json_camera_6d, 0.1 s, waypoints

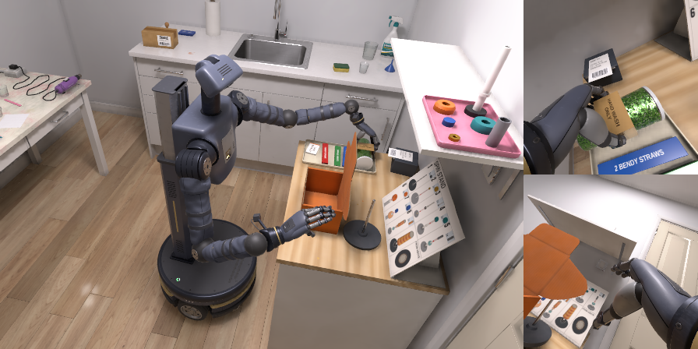R 189 154 1154, 88 14 45, 38 -77 -52, 96, tips 15 -12 123, 21 106 124, 4 106 125, -13 107 122, -28 104 102. L 512 -127 1780, -10 91 40, -98 -16 10, 77, tips 16 -2 124, 21 -93 125, 4 -94 125, -13 -94 121, -27 -90 109. Base. Camera 1079, 6 -77 -64
{"right": {"position": [0.189, 0.154, 1.154], "rotation": [-0.276, -0.629, 0.726, 0.384, -0.765, -0.517], "gripper": 0.096, "thumb": [0.015, -0.012, 0.123], "index": [0.021, 0.106, 0.124], "middle": [0.004, 0.106, 0.125], "ring": [-0.013, 0.107, 0.122], "little": [-0.028, 0.104, 0.102]}, "left": {"position": [0.512, -0.127, 1.780], "rotation": [-0.152, 0.387, -0.910, -0.983, -0.157, 0.097], "gripper": 0.077, "thumb": [0.016, -0.002, 0.124], "index": [0.021, -0.093, 0.125], "middle": [0.004, -0.094, 0.125], "ring": [-0.013, -0.094, 0.121], "little": [-0.027, -0.090, 0.109]}, "base": [0.000, 0.000, 0.000]}

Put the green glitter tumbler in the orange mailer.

{"right": {"position": [0.189, 0.154, 1.154], "rotation": [-0.281, -0.638, 0.717, 0.388, -0.759, -0.523], "gripper": 0.096, "thumb": [0.015, -0.012, 0.123], "index": [0.021, 0.106, 0.124], "middle": [0.004, 0.106, 0.125], "ring": [-0.013, 0.107, 0.122], "little": [-0.028, 0.104, 0.102]}, "left": {"position": [0.512, -0.146, 1.762], "rotation": [-0.144, 0.387, -0.911, -0.984, -0.151, 0.091], "gripper": 0.063, "thumb": [0.016, -0.021, 0.124], "index": [0.021, -0.082, 0.125], "middle": [0.004, -0.088, 0.125], "ring": [-0.013, -0.091, 0.122], "little": [-0.027, -0.090, 0.109]}, "base": [0.000, 0.000, 0.000]}
